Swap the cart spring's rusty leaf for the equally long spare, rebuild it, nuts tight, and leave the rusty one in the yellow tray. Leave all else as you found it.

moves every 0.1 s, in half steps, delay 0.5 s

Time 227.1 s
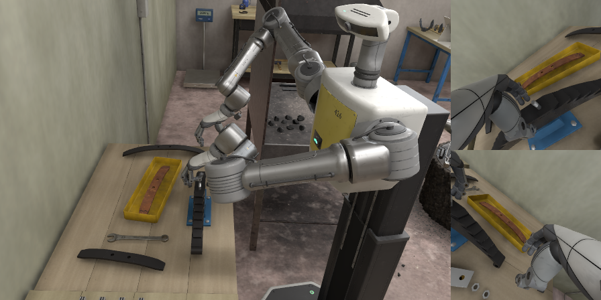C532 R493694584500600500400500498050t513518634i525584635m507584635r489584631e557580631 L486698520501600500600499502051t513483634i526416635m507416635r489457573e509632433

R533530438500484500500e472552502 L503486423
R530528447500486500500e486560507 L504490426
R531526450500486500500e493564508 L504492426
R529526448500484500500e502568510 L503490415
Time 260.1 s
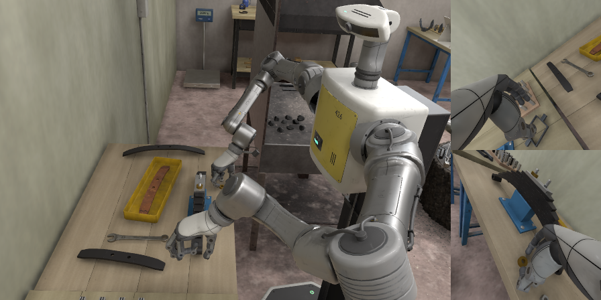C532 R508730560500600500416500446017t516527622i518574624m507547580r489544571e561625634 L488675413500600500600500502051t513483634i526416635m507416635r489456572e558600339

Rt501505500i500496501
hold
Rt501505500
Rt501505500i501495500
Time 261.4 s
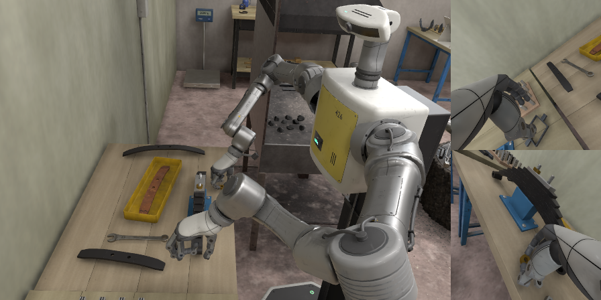C532 R508733560499600499416499446008t517535622i518570623m507547580r489544571e561628634 L488675413500600500600500502051t513483634i526416635m507416635r489456572e558600339

R504500501
R504496501t500504499m500500497r500501497
R504494501t500504499m500500497
R503488500
R501486498t500504499m500501498r500501498
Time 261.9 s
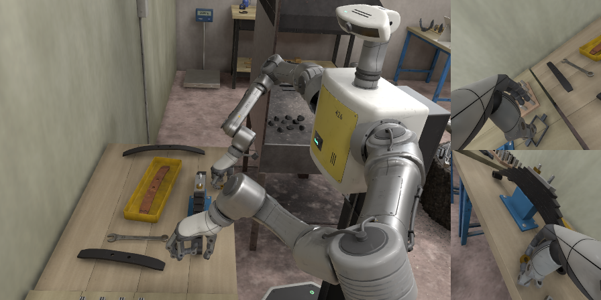C532 R508733560500600500416499446007t517535622i518569623m507547575r489544567e561628634 L488675413500600500600500502051t513483634i526416635m507416635r489456572e558600339

R501490498
hold
hold
hold
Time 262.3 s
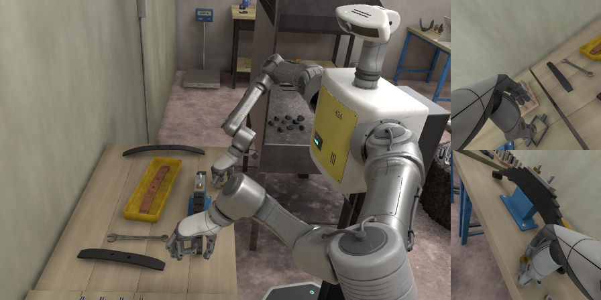C532 R508732560500600500416500446007t517535622i518569623m507547572r489545564e561627634 L488675413500600500600500502051t513483634i526416635m507416635r489456572e558600339

R503498500
R503496500
R503492500
R501486498
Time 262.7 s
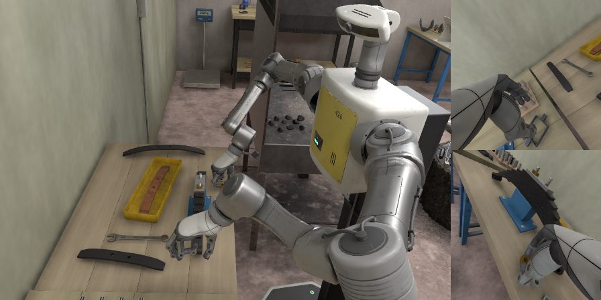C532 R508731560500600500416500446008t517535622i518569623m507548570r489545562e561626634 L488675413500600500600500502051t513483634i526416635m507416635r489456572e558600339

R501478498
R500470497
R497460492
R493450486
R487434478
R482424471
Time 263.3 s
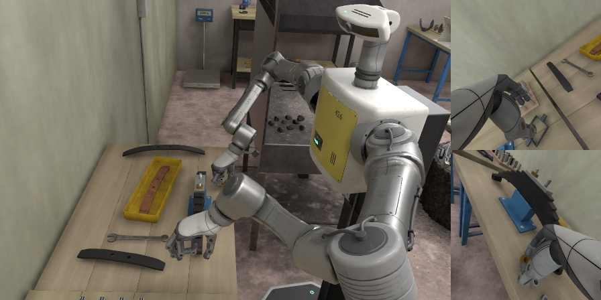C532 R508729560500600500416500446008t517535622i518569623m507548570r489545562e561625634 L488675413500600500600500502051t513483634i526416635m507416635r489456572e558600339

R475418462
R471420454
R465428446
R460434439
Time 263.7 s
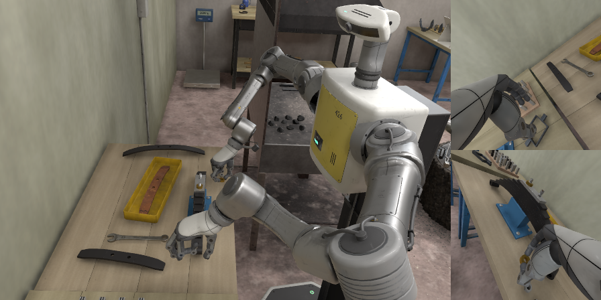C532 R507721558500600500416500446008t517535622i518569623m507548570r489545562e559619635 L488675413500600500600500502051t513483634i526416635m507416635r489456572e558600339

R457442433
R454450434
R458458439
R467468447
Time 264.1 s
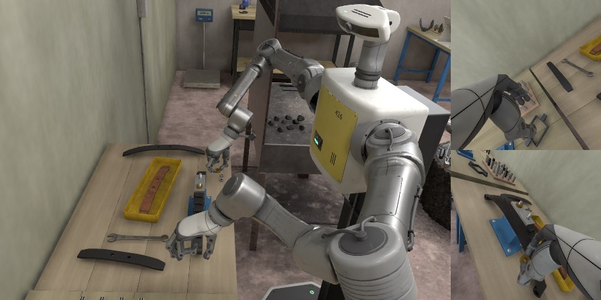C532 R501705551500600500416500446008t517535622i518569623m507548570r489545562e554611634 L488675413500600500600500502051t513483634i526416635m507416635r489456572e558600339

R479484463
R489498477
R495508490
R500512497
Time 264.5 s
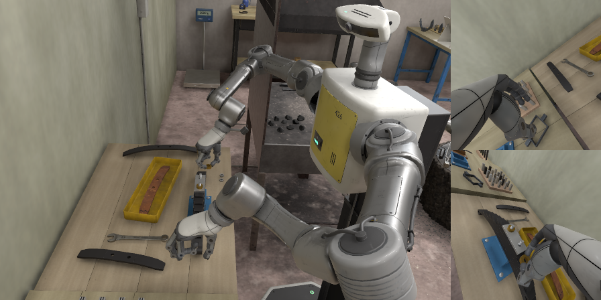C532 R492692537500600500416500446008t517535622i518569623m507548570r489545562e543618629 L488675413500600500600500502051t513483634i526416635m507416635r489456572e558600339

R501510498
hold
R503498500
hold
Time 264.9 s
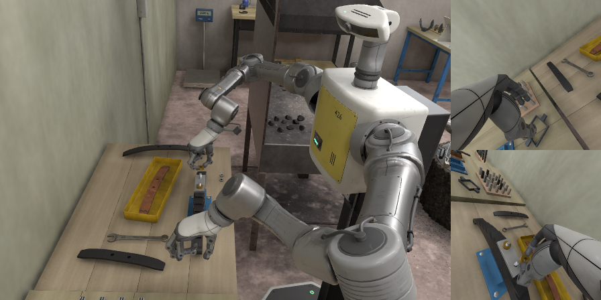C532 R486689528500600500416500446008t517535622i518569623m507548570r489545562e535625624 L488675413500600500600500502051t513483634i526416635m507416635r489456572e558600339

hold
hold
R503506500
R503514500
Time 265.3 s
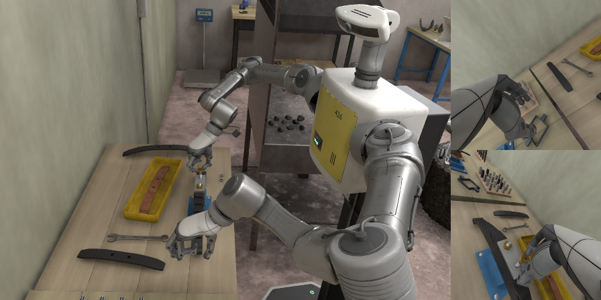C532 R486691528500600500416500446008t517535622i518569623m507548570r489545562e534626624 L488675413500600500600500502051t513483634i526416635m507416635r489456572e558600339

R503516500
R503514500
R503512500
R503510500
R503510500
R503512500
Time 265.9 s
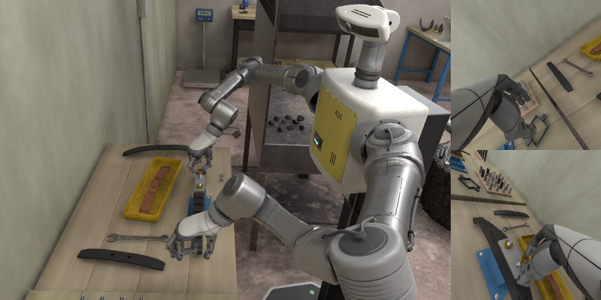C532 R486692528500600500416500446008t517535622i518569623m507548570r489545562e535627624 L488675413500600500600500502051t513483634i526416635m507416635r489456572e558600339

R502512501
R502510501
R503506500
hold
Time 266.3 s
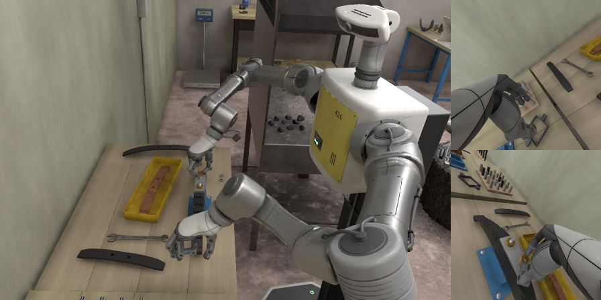C532 R486695528500600500416500446008t517535622i518569623m507548570r489545562e535629624 L488675413500600500600500502051t513483634i526416635m507416635r489456572e558600339

hold
hold
Rt500502499i500498499
Rt500499500i500499500
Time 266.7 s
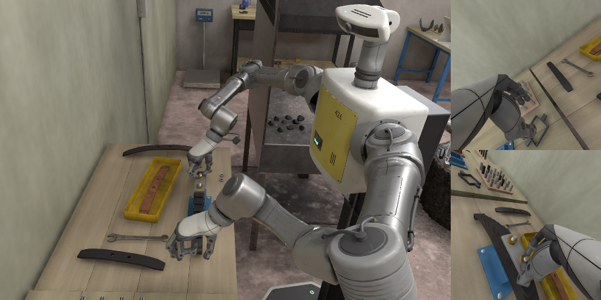C532 R486698528500600500416500446008t517535622i518569623m507548570r489545562e536631623 L488675413500600500600500502051t513483634i526416635m507416635r489456572e558600339

Ri500501500
hold
Rt500499500i500501500
Ri500502500
Rt499495500i499505500
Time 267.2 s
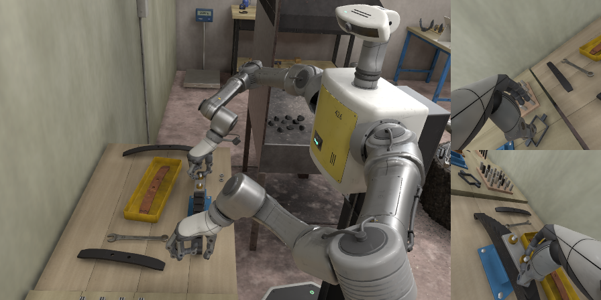C532 R486698528500600500416500446008t517535622i518569623m507548570r489545562e536631623 L488675413500600500600500502051t513483634i526416635m507416635r489456572e558600339

Rm500500501
Rt499496500i499502500m500499505r500499505
Ri500499500m500500506r500499506
Rm500500506r500499506
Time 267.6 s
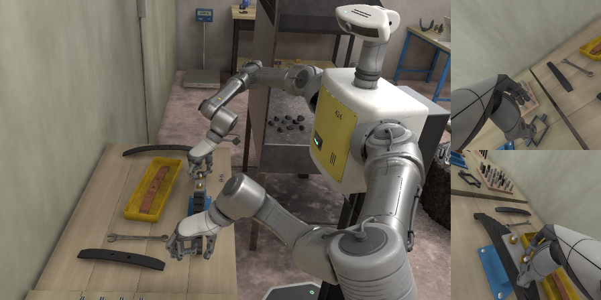C532 R486698528500600500416500446010t517533622i518570623m507548570r489545562e536631623 L488675413500600500600500502051t513483634i526416635m507416635r489456572e558600339

Rm500499506r500499505
Rm500499504r500499504
hold
Rm500500501
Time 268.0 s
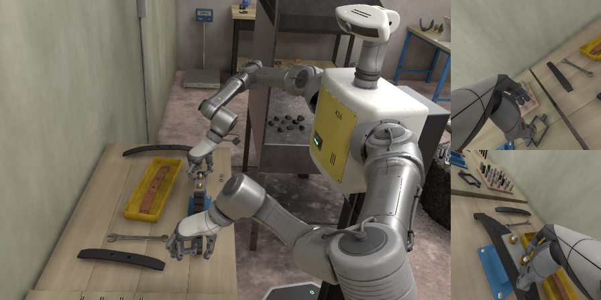C532 R486698528500600500416500446016t516529622i517575623m507548571r489545562e536631623 L488675413500600500600500502051t513483634i526416635m507416635r489456572e558600339

R501492498t500501500i500499500
R501482498
R503472503
R505464507
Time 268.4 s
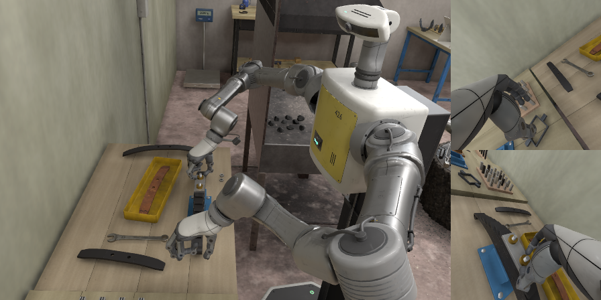C532 R486698528500600500416500446016t516528622i518573623m507547579r489544570e536631623 L488675413500600500600500502051t513483634i526416635m507416635r489456572e558600339

R511468518
R519482533
R529506549
R537526567
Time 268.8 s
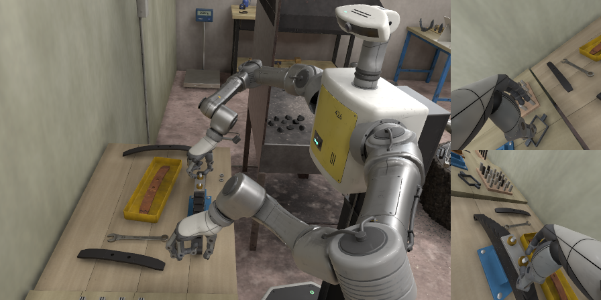C532 R486696528500600500416500446015t516529622i518573623m507547580r489543571e535630623 L488675413500600500600500502051t513483634i526416635m507416635r489456572e558600339

R543540578
R547546583
R548548585
R547548586
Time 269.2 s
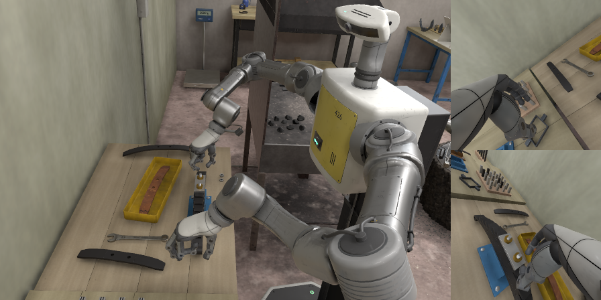C532 R489691533500600500416500446015t516529622i518573623m507547580r489543571e538623627 L488675413500600500600500502051t513483634i526416635m507416635r489456572e558600339

R545548582
R543546578
R538544565
R529542546
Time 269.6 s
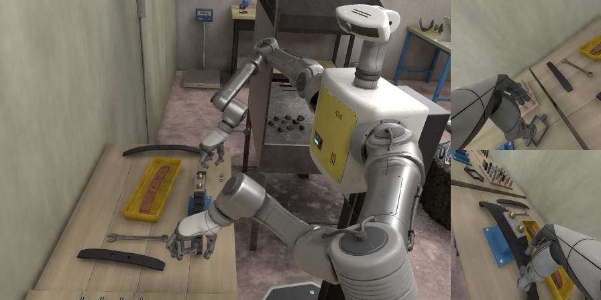C532 R498700550500600500416499446015t516529622i518573623m507547580r489543571e551610633 L488675413500600500600500502051t513483634i526416635m507416635r489456572e558600339

R517536526
R508528512
R503518503
hold
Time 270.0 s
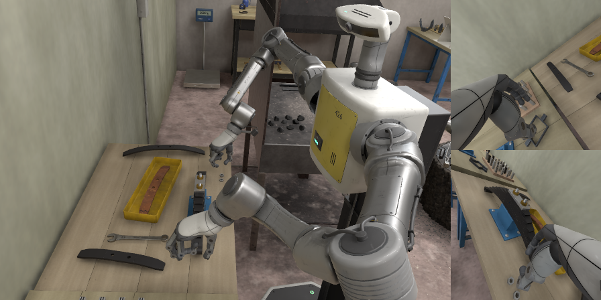C532 R507711568500600499416499446015t516529622i518572623m507547580r489543571e559600635 L488675413500600500600500502051t513483634i526416635m507416635r489456572e558600339

hold
hold
R504498498
hold
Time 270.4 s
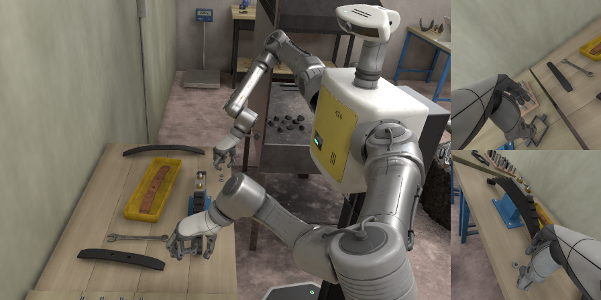C532 R509718573500600499416500446015t516529622i518572623m507547580r489543571e562603636 L488675413500600500600500502051t513483634i526416635m507416635r489456572e558600339

R500506497500506500500e509522502
R495516496500512500500e520544504
R494528495500518500500e529566504
R494534495500520500500e534578501
R495534496502518501500e535574499
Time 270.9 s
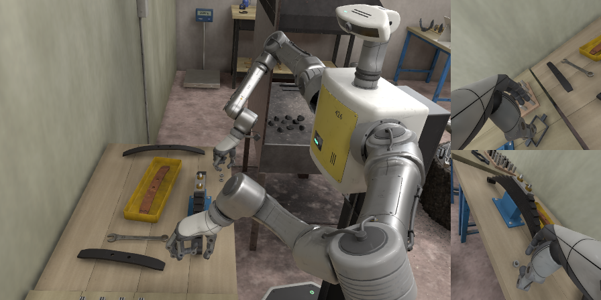C532 R509719573500600500416500446015t516529622i518572623m507547580r489543571e562604636 L488675413500600500600500502051t513483634i526416635m507416635r489456572e558600339

R497532497502512501500e524558497
R497528497500506500500e512544495
R500524497e507532495
R503518497e501522496
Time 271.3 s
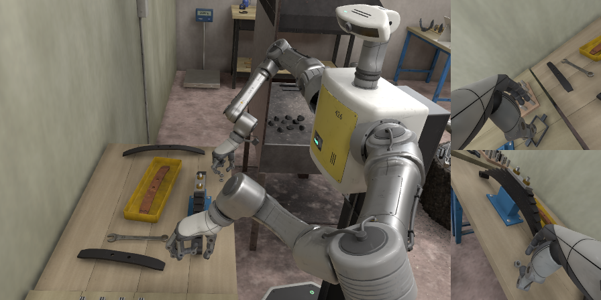C532 R508724572500600500411500455015t516529622i518572623m507547580r489543571e566612637 L488675413500600500600500502051t513483634i526416635m507416635r489456572e558600339

R503512500e500514497
Re501508498
hold
hold
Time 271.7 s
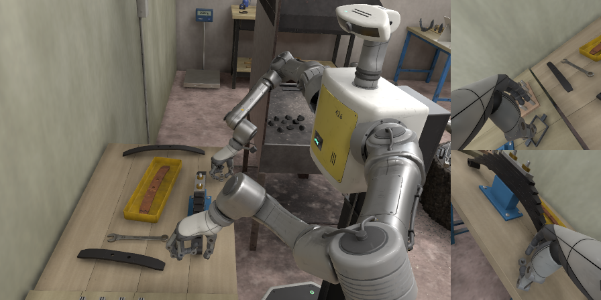C532 R507730572501600500408500461015t516529622i518572623m507547580r489543571e571625636 L488675413500600500600500502051t513483634i526416635m507416635r489456572e558600339

Rt500502500i500499501
Rt501505500i500496501
hold
Rt501505500i501495500
